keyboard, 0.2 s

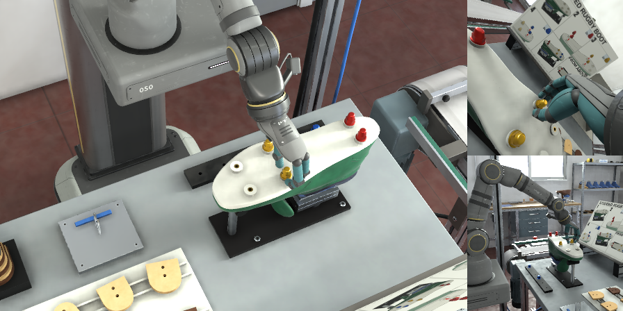R 135 1026 709, -1 100 1, 54 1 -84, 23, tips 13 22 105, 20 57 105, 5 57 105. Base. Camera 1223, 4 81 58, 100 -5 0

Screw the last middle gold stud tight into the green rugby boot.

> r1 q18
